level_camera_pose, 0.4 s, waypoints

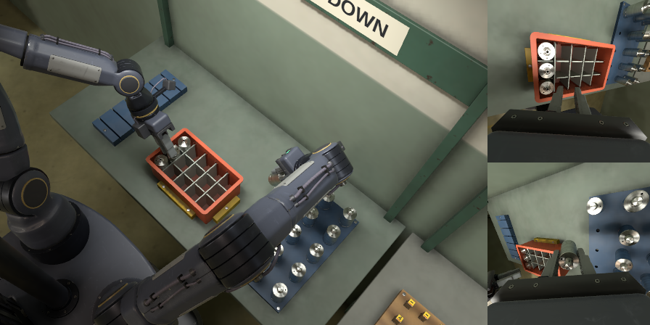R 121 979 509, -34 88 32, 64 47 -61, 35. L -167 994 591, 33 89 -32, 64 -46 -62, 22. Base. Camera 1138, 2 87 49, 100 -3 0
R530745377466588532564547439035 L458749398533589468564454438022 B500500500

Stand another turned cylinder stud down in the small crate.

R514741380442559556542581459001 L466743397558559444542419459022
